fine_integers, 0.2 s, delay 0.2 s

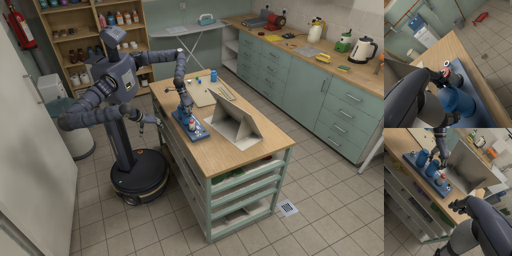R 432 -362 1094, 0 0 -100, 56 83 0, 96, tips 15 -12 123, 21 106 124, 4 106 125, -13 107 122, -28 104 102. L 516 3 968, 1 0 -100, -73 69 0, 49, tips 16 -15 125, 23 -79 125, 5 -79 125, -10 -40 58, -21 -40 53. Base. Camera 994 -1260 1930, -26 73 -63, 96 29 -5
43221,-36192,109396,9256,29974,26,9600,1499,-1200,12308,2109,10567,12423,397,10620,12530,-1253,10669,12163,-2814,10436,10223,51559,332,96811,-12373,28803,-26,4894,1577,-1515,12451,2330,-7943,12536,499,-7873,12495,-952,-4048,5779,-2123,-3996,5258,0,0,0

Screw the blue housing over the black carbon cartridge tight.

43189,-36299,109319,9256,29977,34,9600,1493,-1192,12310,2112,10562,12425,393,10616,12531,-1256,10666,12164,-2816,10434,10224,51563,274,96730,-4256,31052,-88,3413,1876,-5227,11343,2173,-5838,12143,525,-6039,11996,-1004,-4129,5659,-2098,-4030,5210,-16,6,1
